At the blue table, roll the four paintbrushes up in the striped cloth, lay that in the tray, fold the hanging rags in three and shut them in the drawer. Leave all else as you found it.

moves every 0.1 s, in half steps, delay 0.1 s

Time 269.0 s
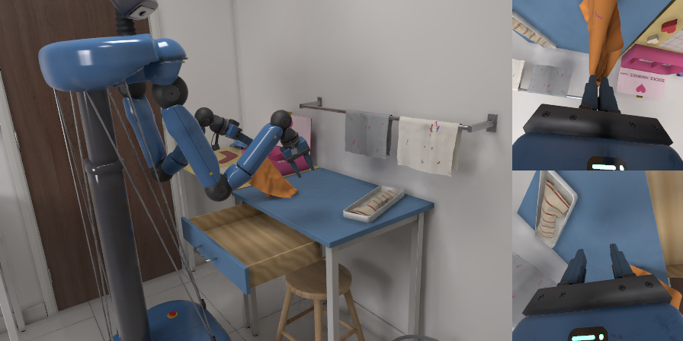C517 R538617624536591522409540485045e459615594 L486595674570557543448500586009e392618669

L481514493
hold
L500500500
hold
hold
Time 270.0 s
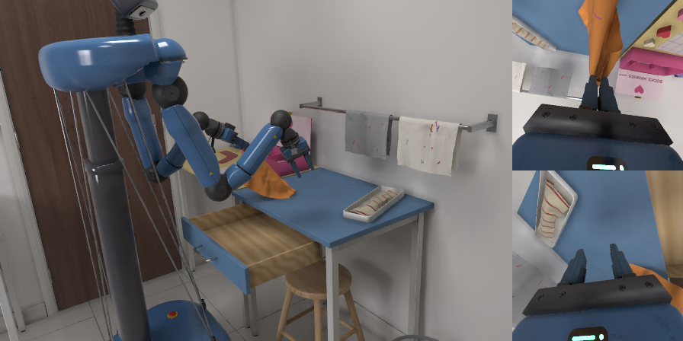C517 R538617624536591522409540485045e459615594 L482598673571556543448499586009e387619671

hold
hold
hold
hold
hold
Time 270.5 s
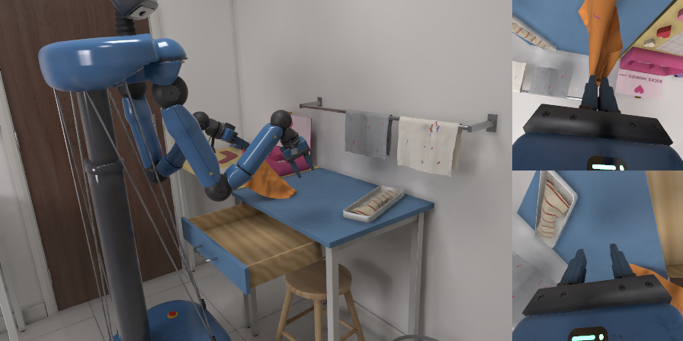C517 R538617624536591522409540485045e459615594 L482598673571556543448499586009e387619671

L513480509
L528462518
L534456521
L534458521
L533460522
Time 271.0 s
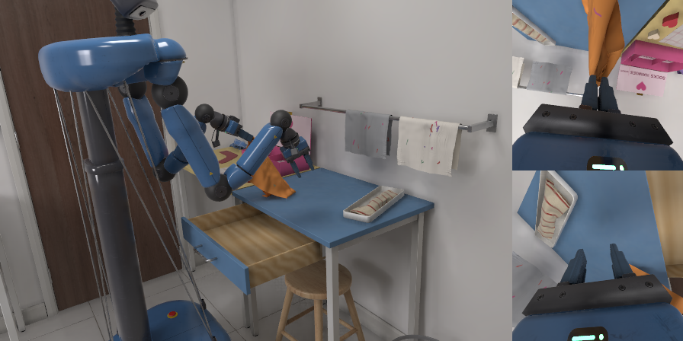C517 R538617624536591522409540485045e459615594 L489589677571556543448500586009e398617668

L533460522
L533462522499498498500
L534464524
L534468524
L533470522
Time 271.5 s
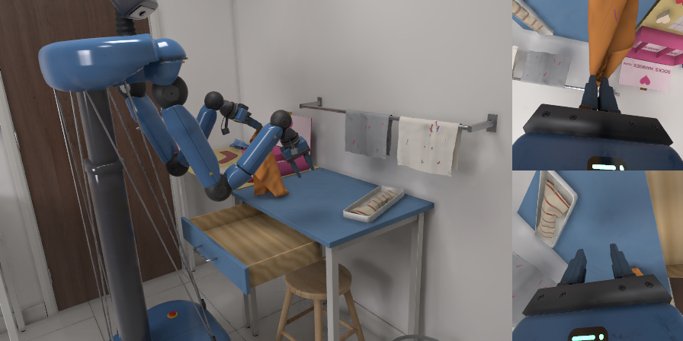C517 R538617624536591522409540485045e459615594 L499579684571556543448500585009e412611668

L533472522
L534472524
L534474524
L533474522
L534476524500500500500
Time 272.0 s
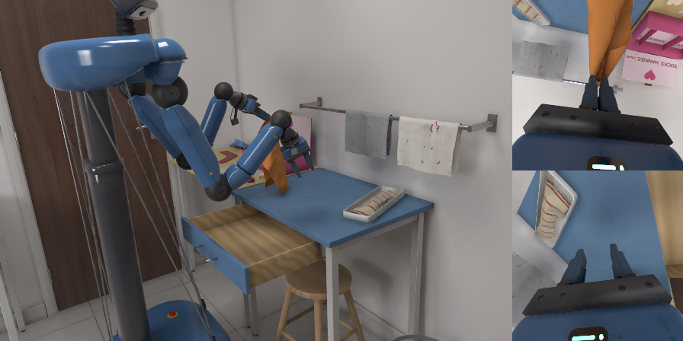C517 R538617624536591522409540485045e459615594 L507573690570556543448500585009e421607670

L536478522
L534478524499500503500
L534478524
L535480525498500501500
L535482525
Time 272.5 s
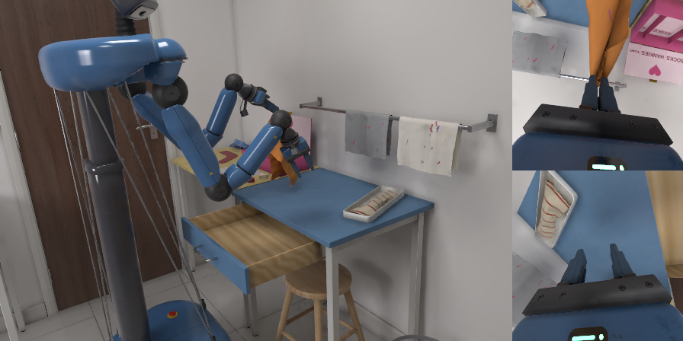C517 R538617624536591522409540485045e459615594 L518566697569558543448500585009e432598674

L533484526498500501500
L531486523
L519490514
L505496504
hold
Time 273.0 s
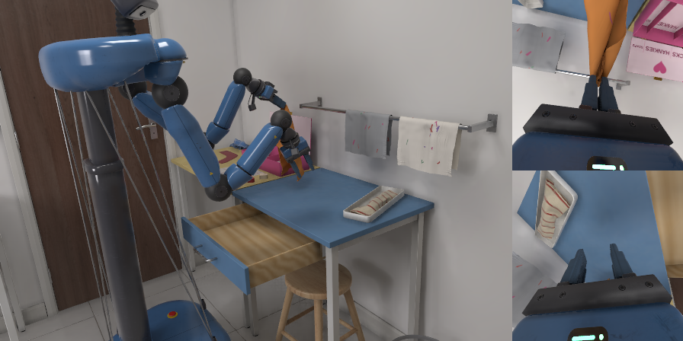C517 R538617624536591522409540485045e459615594 L525563702569559542448500585009e437594677

hold
R499496498 L499496498
R500486500e497486499 L500486500e500484500
R500470500e497468499 L500470500e500468500
R500456500e500458500 L500456500e503456501
